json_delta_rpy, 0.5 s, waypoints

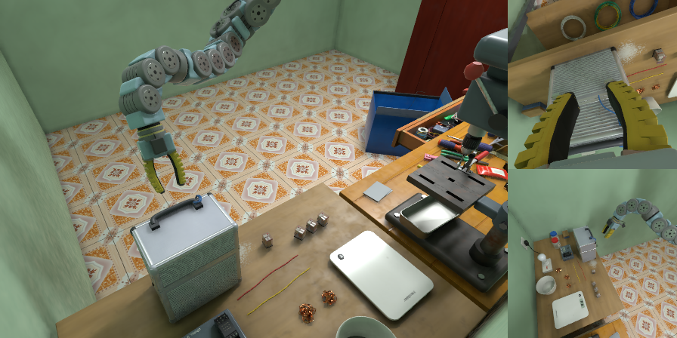R 486 -588 204, 50 -2 -87, 5 100 0, 38. Base. Camera 1104 -740 768, -63 42 -65, 56 83 -1

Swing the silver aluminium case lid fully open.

{"arm": {"position": {"x": 0.2, "y": -2.8, "z": 1.4}, "rotation": {"roll": -0.1, "pitch": 0.0, "yaw": 0.0}, "grip": 0.40}, "base": {"forward": 0.1, "left": -78.2, "turn_left": 2.5}}
